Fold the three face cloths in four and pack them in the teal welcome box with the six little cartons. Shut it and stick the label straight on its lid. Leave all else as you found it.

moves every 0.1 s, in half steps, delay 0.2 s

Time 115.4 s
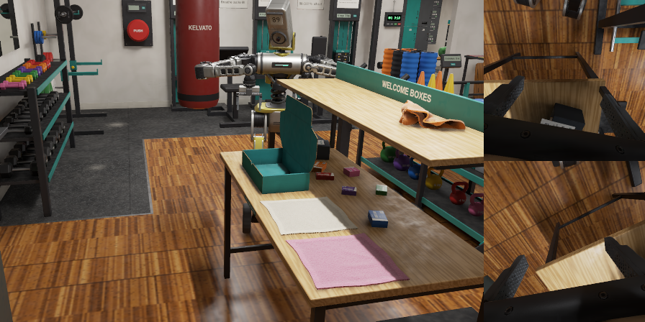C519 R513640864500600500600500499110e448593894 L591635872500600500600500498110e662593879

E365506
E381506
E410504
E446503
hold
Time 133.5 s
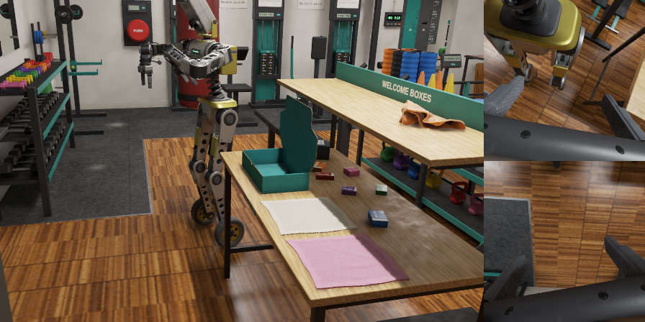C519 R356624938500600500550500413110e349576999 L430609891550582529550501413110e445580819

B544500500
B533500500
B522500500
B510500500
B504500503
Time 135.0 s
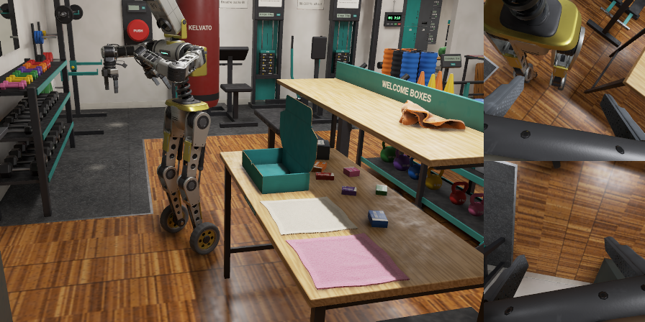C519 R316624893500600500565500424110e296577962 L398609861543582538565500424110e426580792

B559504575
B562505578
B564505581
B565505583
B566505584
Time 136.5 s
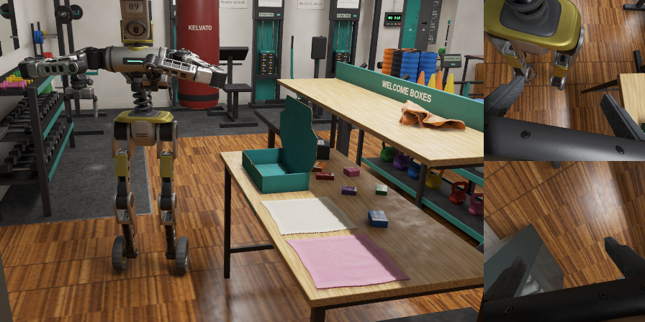C519 R329624739500600500600500501110e263577768 L406609780499582557600501500110e476580758

B536501545
B530501538
L499500502 B524501531
R499500502 B518500523
B512500515
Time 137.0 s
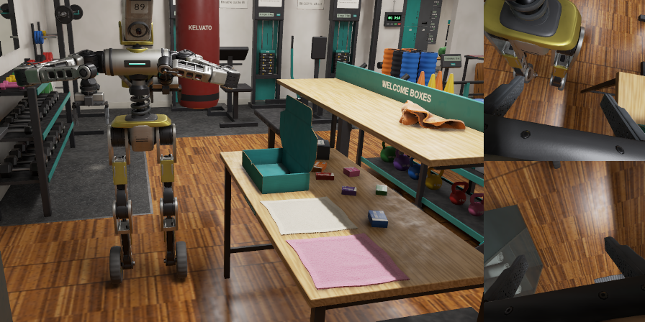C519 R348624710500600500598500519110e278577727 L416609765489582556598501519110e489580756

R497500503 B506500507
B504500502
B508500500
B517500500
B526500500
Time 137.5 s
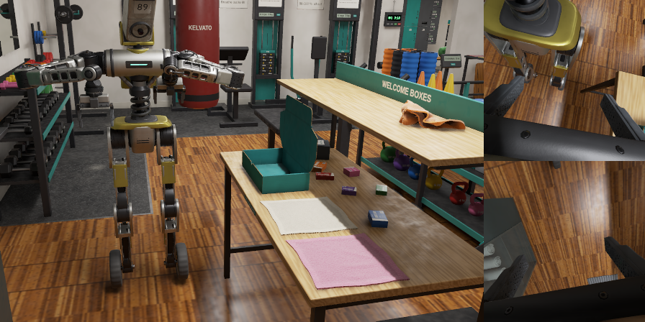C519 R354624704500600500597500524110e283577716 L420609762486582556597501524110e493580756

B533500500
B540500500
B546500500
B552500500
B557500500
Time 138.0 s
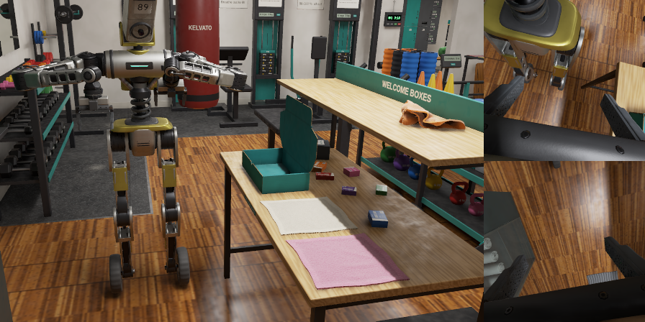C519 R357623690500600500597500524110e287577703 L423609748486582556597501524110e497580742

B562500500
B565500500
B568500500
B571500499
B572500499
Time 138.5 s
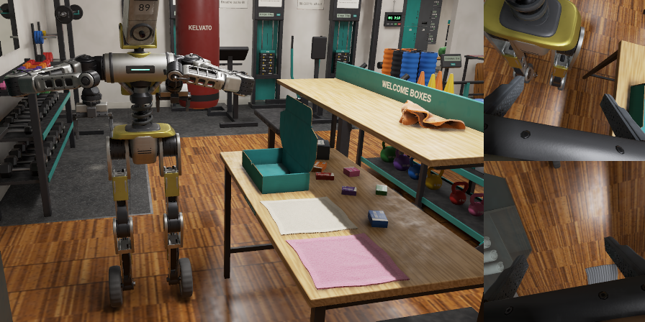C519 R365624660500600500597500524110e294577672 L430609718486582556597501524110e504580712

B573500500
B572500500
L500500500 B571500500
B569500500
B566500500
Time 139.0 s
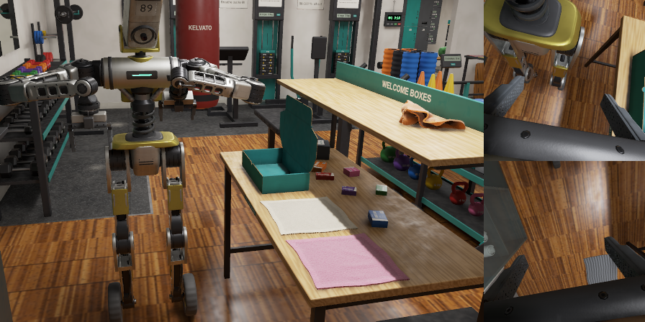C519 R374624622500600500597500524110e303577635 L440609680486582556597501524110e513580674

B562500500
B558500500
B553500500
B547500500
B540500500
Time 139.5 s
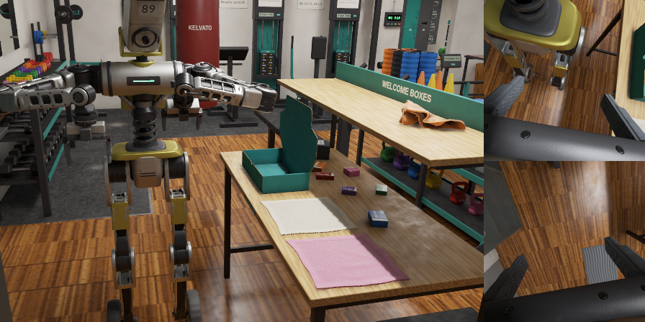C519 R382624588500600500597500524110e312577601 L448609646486582556597501524110e521580641

B534500500
B527500500
B519500500
B511500500
hold
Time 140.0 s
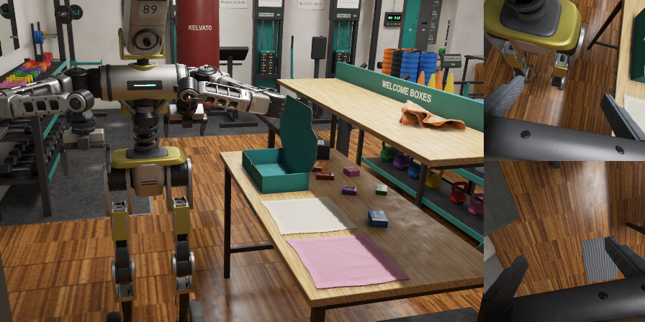C519 R387624568500600500597500524110e317577581 L453609626486582556597501524110e526580621

B500500504
B499500511
B500500518
B501500525
B501500532
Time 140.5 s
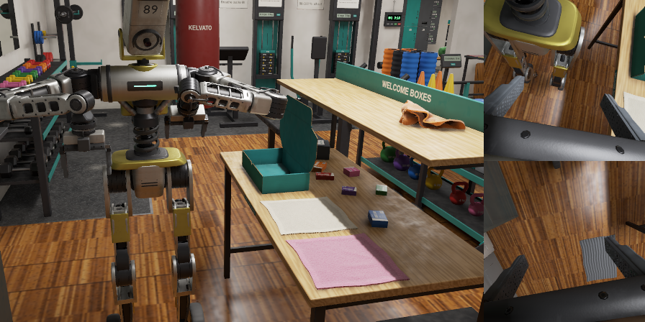C519 R389624566500600500597500525110e318577577 L454609624485582555597500525110e528580620

B500500539
B500500545
B500500550
R501500498 B500500555
B500500561
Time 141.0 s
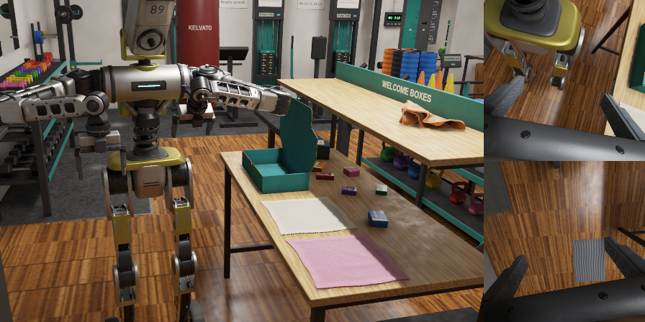C519 R402624563500600500593500537110e330577566 L459609630478582553593501537110e532580634

R502500501 B500500566
B500500570
B500500574
B500500578
L501500501 B500500580
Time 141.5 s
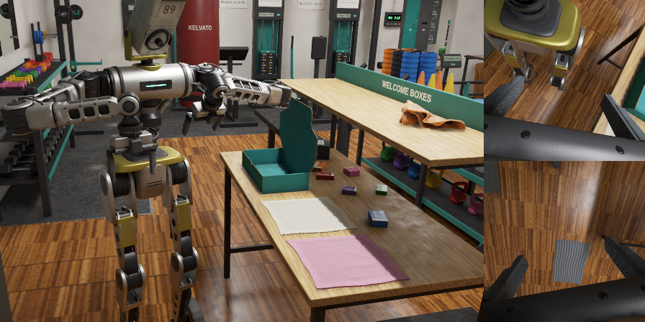C519 R425624563500600500582500557110e355577550 L465609641467582547582501557110e536580663

B500500582
B500500584
B500500586
B500500586
B500500586
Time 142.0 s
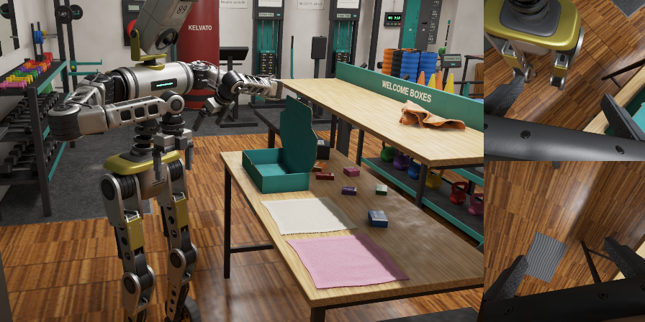C519 R457624573500600500558500581110e399577536 L470609660453582533558501581110e528580707

B500500585
B500500584
B500500582
B500500580
B500500577
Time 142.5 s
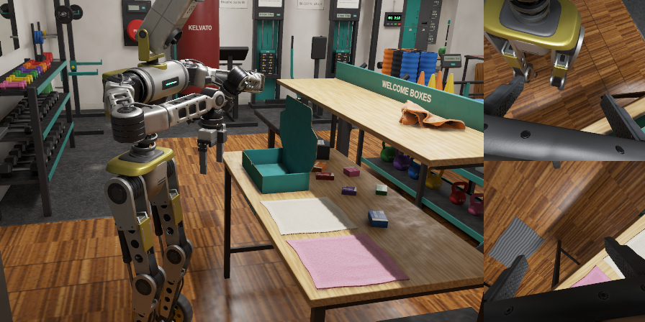C519 R481624589500600500533500594110e432577537 L468609676446582518533501594110e513580735

B500500574
B500500570
B500500566
B500500561
B500500555
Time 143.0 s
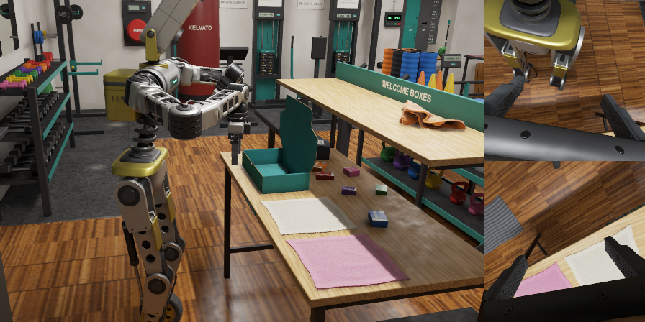C519 R499624612500600500505500600110e467577548 L462609691443582502505501600110e489580760

B500500549
L501500498 B500500544
B500500538
B500500532
B500500525
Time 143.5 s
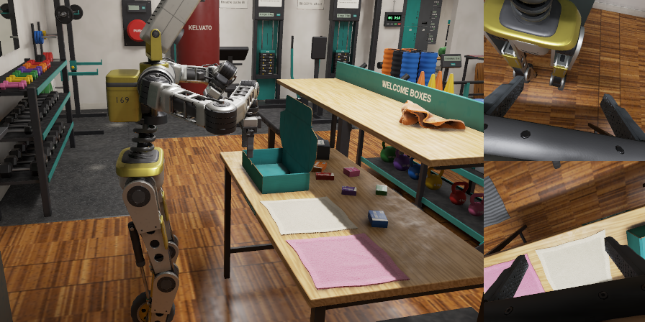C519 R508624630500600500485500599110e489577561 L456609700443582491485501599110e468580773

R501500498 B500500518
B500500510
R499500497
hold
hold
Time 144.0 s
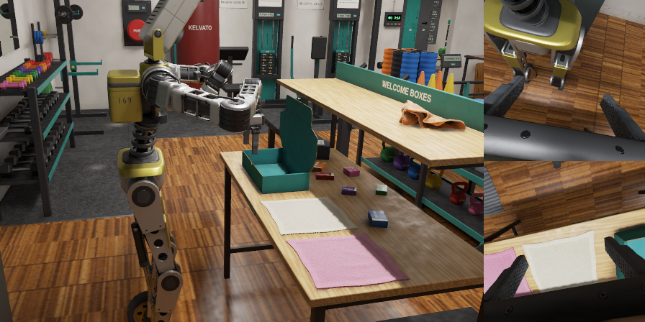C519 R510624638500600500477500597110e497577567 L453609704444582486477501597110e459580777

hold
E497501
E484505
E466510
E457513
E465510
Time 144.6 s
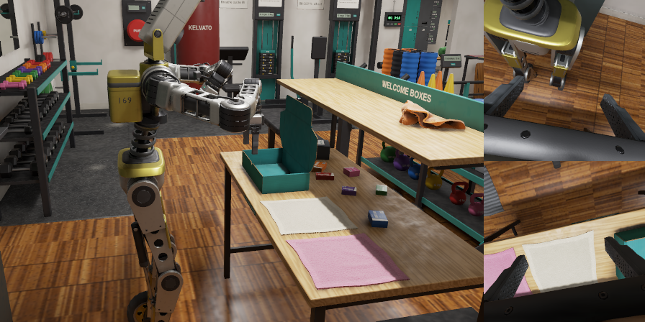C519 R510624638500600500477500597110e497577567 L453609704444582486477501597110e459580777

hold
hold
hold
hold
hold
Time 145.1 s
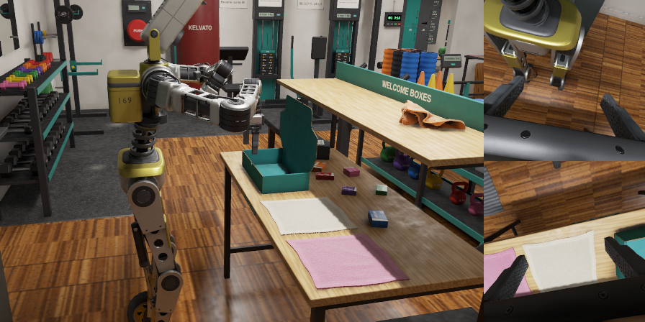C519 R510624638500600500477500597110e497577567 L453609704444582486477501597110e459580777

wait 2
B500500497
B500500491
B500500484
B500500477
B500500470
R500500498 B500500463
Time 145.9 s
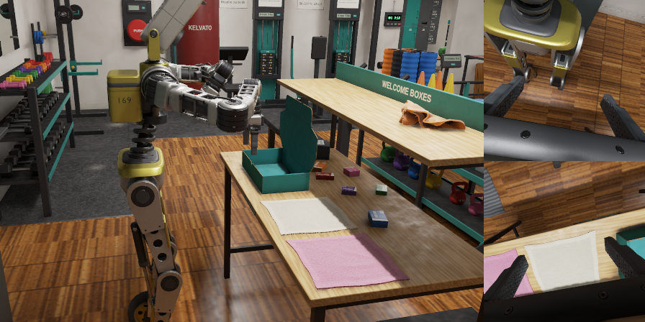C519 R509624635500600500479500598110e494577565 L454609703444582488479501598110e461580776

B500500457
B500500452
B500500446
R498500500 B500500440
L500500498 B500500435
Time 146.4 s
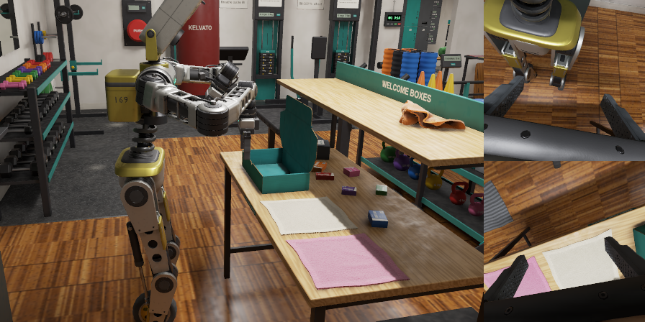C519 R505624622500600500493500600110e479577554 L459609696443582496493500600110e477580768

B500500431
B500500427
B500500423
R500500498 B500500420
B500500418
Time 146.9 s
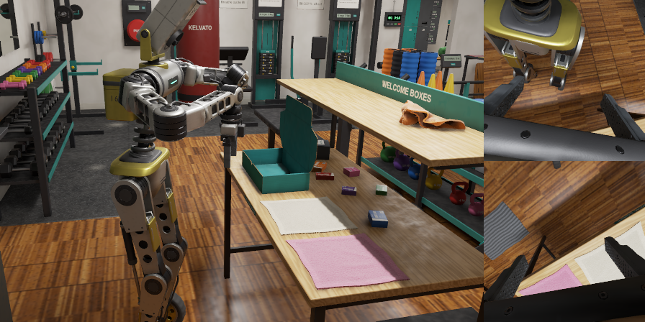C519 R491624600500600500518500598110e451577541 L466609684443582510518501598110e501580749

L500500500 B500500417
B500500415
B500500414
B500500414
B500500415
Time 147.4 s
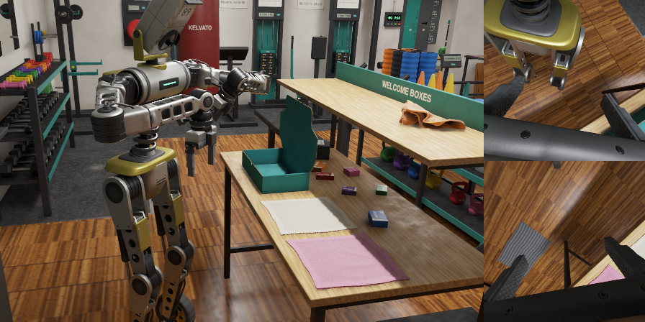C519 R469624579500600500547500588110e412577535 L470609667449582527547500588110e523580718

B500500416
B500500417
B500500419
B500500422
B500500425
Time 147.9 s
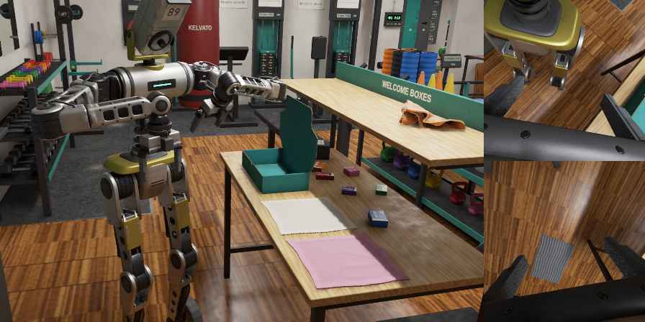C519 R437624565500600500574500567110e365577545 L467609647461582542574500567110e535580674

B500500429
B500500434
B500500438
R502500501 B500500443
B500500449
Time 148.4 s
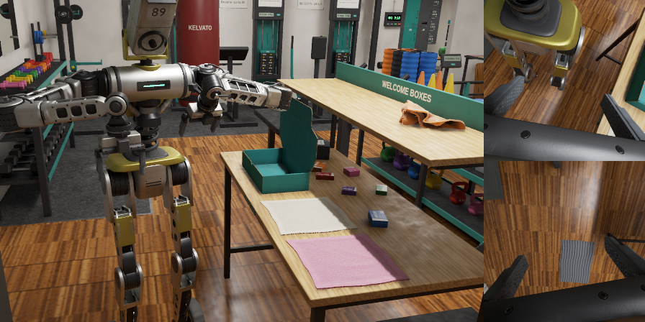C519 R410624562500600500589500545110e336577561 L461609633474582551589500545110e534580642

B500500455
B500500461
B500500467
B500500474
B500500481
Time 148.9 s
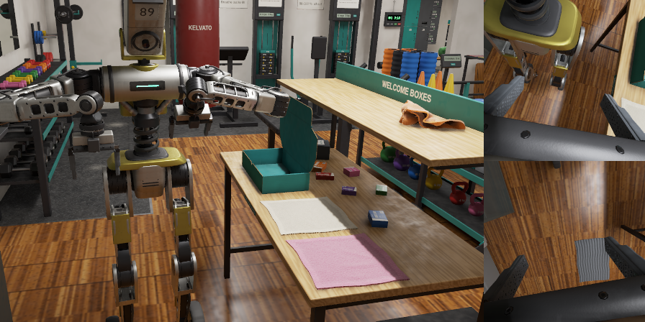C519 R394624564500600500595500530110e323577573 L456609626482582555595500530110e530580625

R502500499 L502500501 B500500488
hold
B507500499
B520500500
B535500500
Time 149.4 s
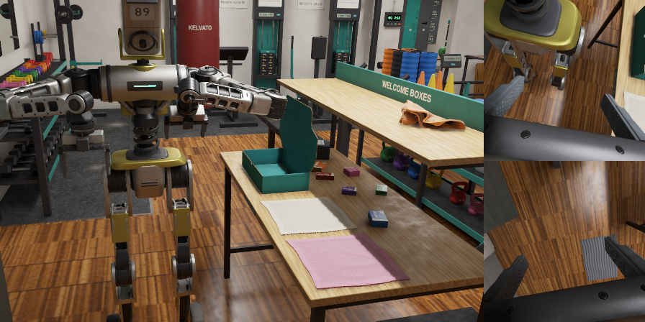C519 R388624566500600500597500524110e317577578 L453609623486582556597500524110e527580618

B547500500
B555500500
B560500500
B560500500
B556500500
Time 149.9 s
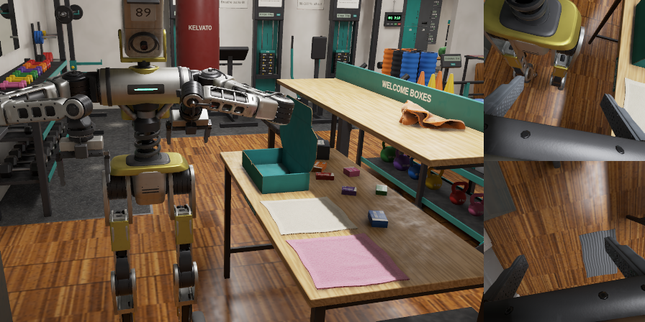C519 R392624547500600500597500524110e322577560 L458609605486582556597501524110e532580600

B548500500
B536500500
B522500500
hold
B501500504
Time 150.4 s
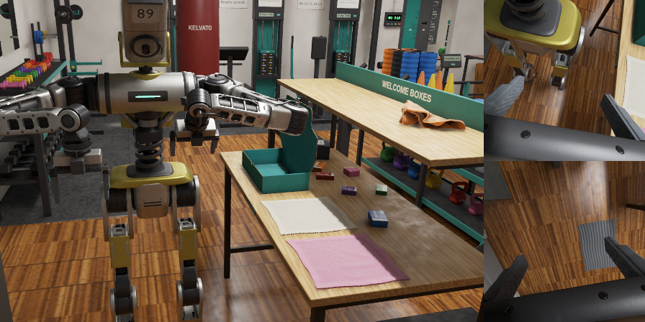C519 R399624520500600500597500524110e329577533 L465609577486582556597501524110e538580573

B501500511
B505500518
B508500525
B510500532
R502500501 B512500538
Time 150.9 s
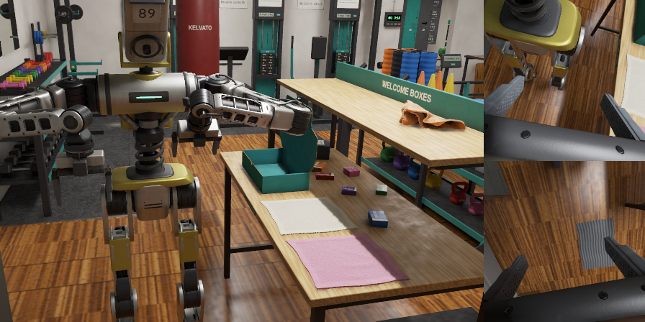C519 R403624517500600500596500527110e332577527 L467609576484582555596500527110e540580573

B514501544
L502500501 B515501550
B517501556
B518501561
B519501566
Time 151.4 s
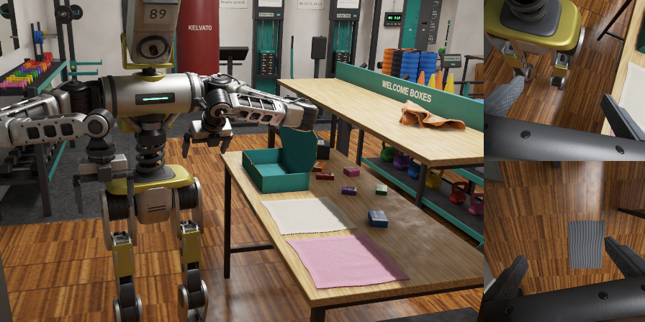C519 R420624508500600500591500541110e348577508 L474609577476582552591500541110e547580585

B521501570
B522501574
B523502577
R502500501 B524502580
B524502582
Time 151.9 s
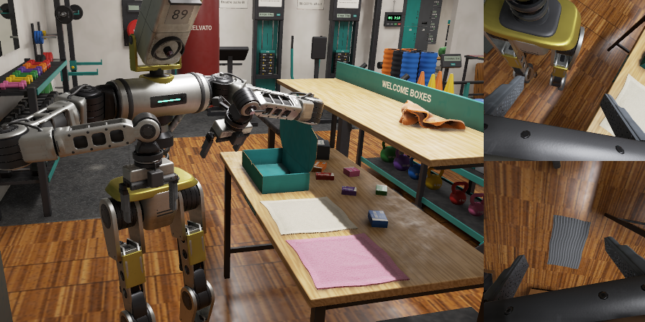C519 R450624500500600500578500562110e381577483 L486609581464582545578501562110e555580606

B525502584
B525502585
B525502586
B525502586
B525502585
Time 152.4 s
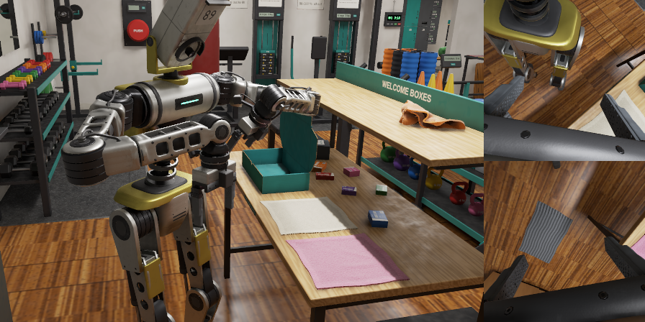C519 R490624502500600500556500583110e429577464 L499609589452582532556501583110e557580635

B525502584
B525502582
B524502580
B523502577
B521501574
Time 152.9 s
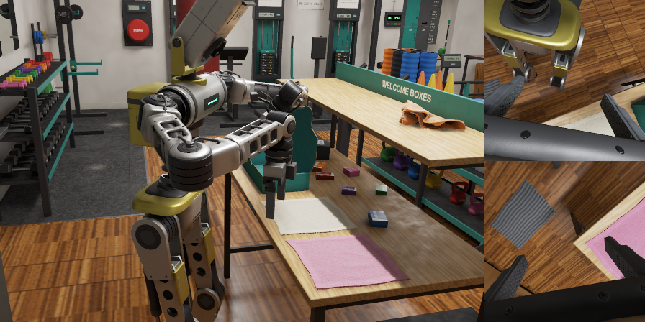C519 R527624516500600500527500596110e481577460 L509609601445582515527501596110e550580663

B520501570
B519501565
B518501560
B517501556
B515501550
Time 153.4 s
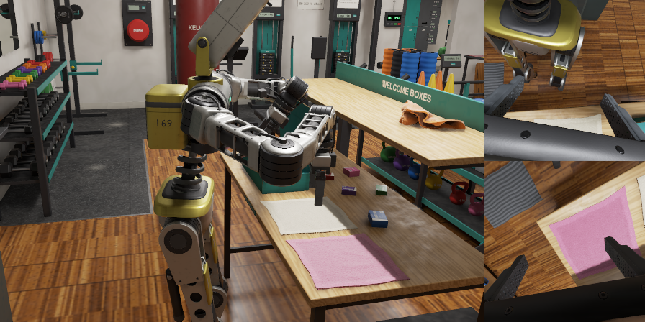C519 R554624536500600500500500600110e525577471 L514609614443582500500501600110e537580684

B513500544
B511500538
B509500531
R500500498 B507500524
B505500518
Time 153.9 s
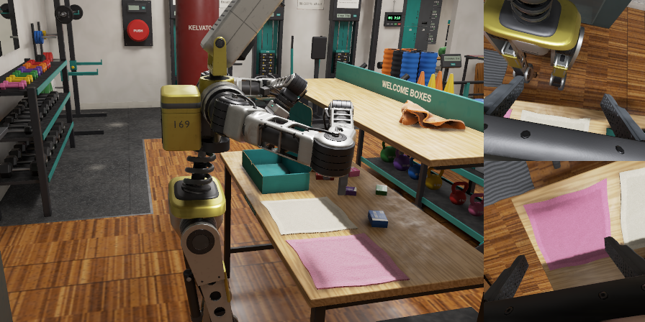C519 R569624553500600500482500598110e552577484 L515609622444582489482501598110e525580696

R498500498 L500500498 B503500511
hold
hold
hold
E500508
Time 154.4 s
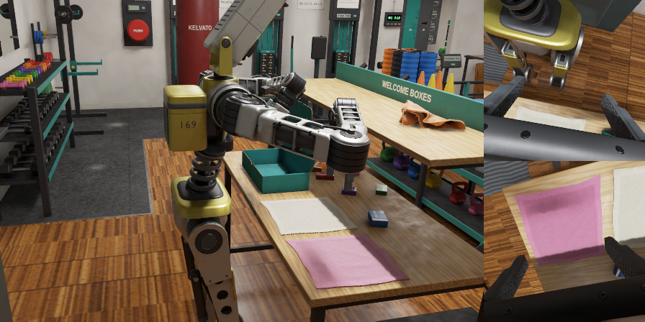C519 R573624559500600500477500597110e560577489 L516609625444582486477501597110e521580699

E500525
E500541
E500541
hold
hold
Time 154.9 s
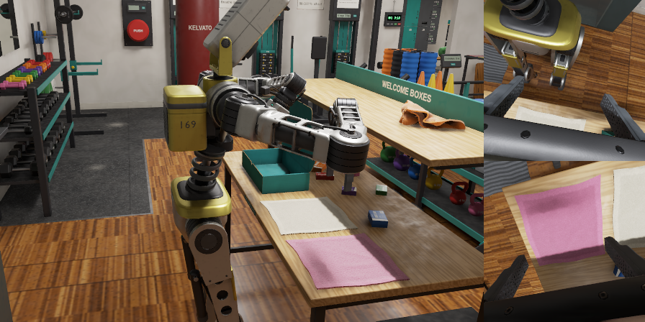C519 R573624559500600500477500597110e559577488 L516609625444582486477500597110e521580699

hold
hold
hold
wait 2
R503504497500508500500 L510508494499508498500
R507508489500516500494 L522514487496516493494
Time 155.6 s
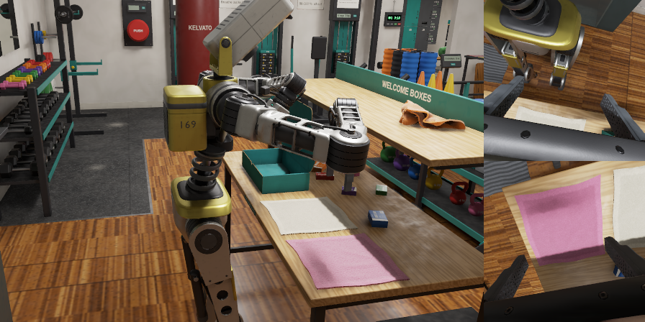C519 R573624559500600500477500597110e559577488 L516609625444582486477501597110e521580699

R510514484500524500500 L532522477494524490500e534496469
R511516480500530500496 L539526474494528490491e539484464
R511518478500532500500 L543528473493530488500e537482464
R511518478500532500497 L543528473493532486497e535484463
R511516478500532500500 L543528473493532486500e534490461
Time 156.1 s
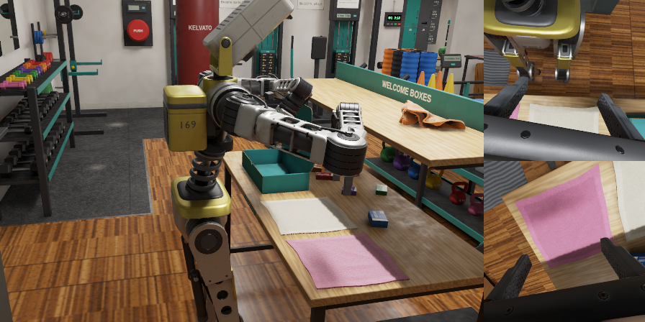C519 R575627556500600500496500600100e558577486 L523614620448585493496506600100e528579693

R513516480500532500496 L543528473493530488496
R513516480500534500500 L543528473493530488500
R511516480500532500496 L541528473493532488496e526498461
R511518478500532500500 L544528471493532488500e523496462
R511518478500532500496 L544528471493530486496
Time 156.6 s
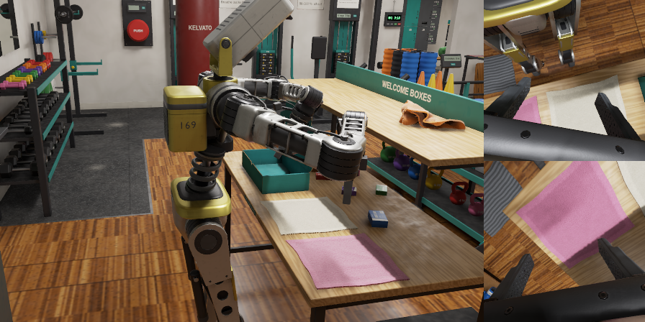C519 R578631550500600500526500596089e554579482 L534621613457590501526511596089e536578683

R511518478500532500500 L544528471493530488500
R511516480500532500496 L544528471493530488496
R513516480500532500500 L544528471493530488500
R513516479500532500496 L544528471491530487496
R511516478500532498500 L544528471491532487500
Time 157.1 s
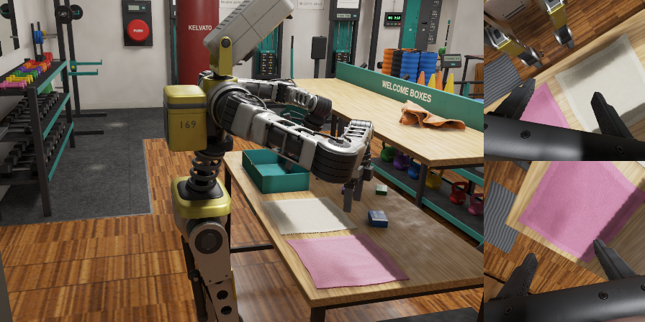C519 R581636544499600500554500584081e551579479 L546629605468595506553513584081e542579672

R511516480500532498496 L544526471493532486496
R511518480500532500500 L544526471493530486500
R513516479500532500497 L544528469493530488497
R511516478500532500500 L544528469493532488500
R511516480500532500496 L544526469493532486496
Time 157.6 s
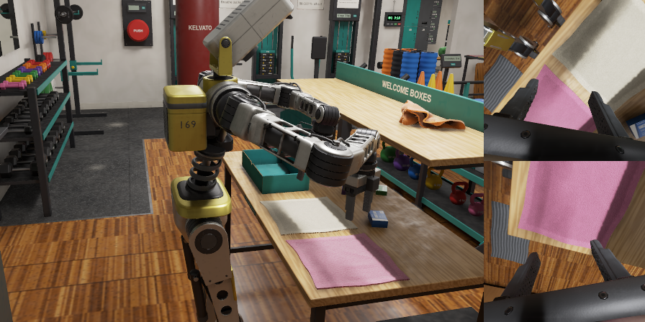C519 R584640539500600500576500565070e548580477 L558636598481598506576511564070e545581663

R511518480500532500500 L544526471493530486500
R513516480500532500496 L542528469493530488496
R511516478498532500500 L542528469493530488500
R511516480498530500500 L542526471493530488500
R510514484500524500500 L534520477494524490500
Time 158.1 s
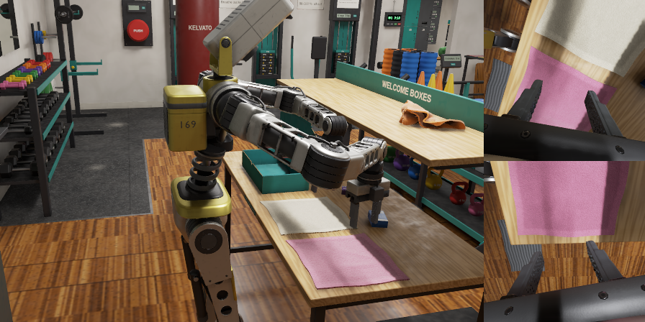C519 R588645533500600500592500539062e545581475 L570644589493600504592505539062e547583655

R507510489500518500500 L525514483496516493500
L511506490497508495500
hold
R500500500 L500500500
L500500500500500500500
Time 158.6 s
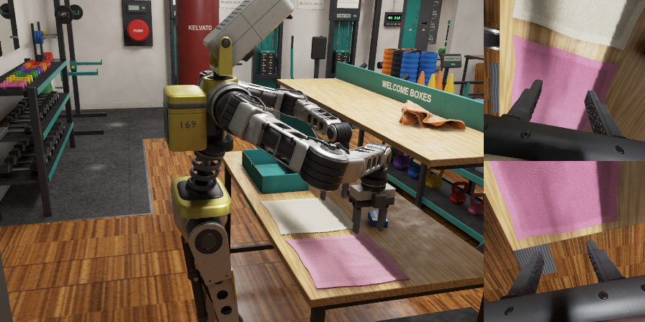C519 R589647530500600500597500523062e545581475 L576647585500600500597500523062e547585650

R500504500 L500504500
R499528504 L500528500
R498558508 L502558500e496524491
R500584510e511524515 L504584499e491536486
R500596510 L504596499e488546481
R500596510 L502596499e485546478
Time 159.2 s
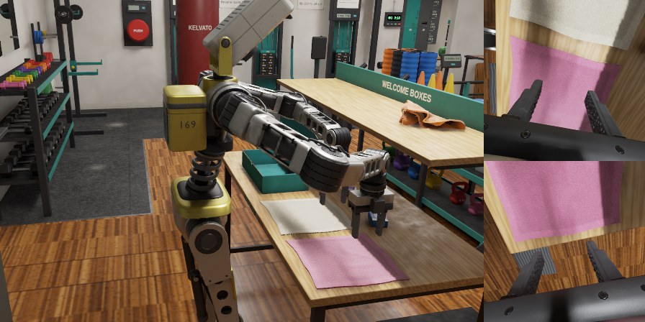C519 R589654531500600500597500523062e545584476 L576654585500600500597500523062e546588649

R500588510 L504588501e485542478
R500572508 L502572500
R499558506 L502560500
R500542502 L500542498
R500530500 L500530500
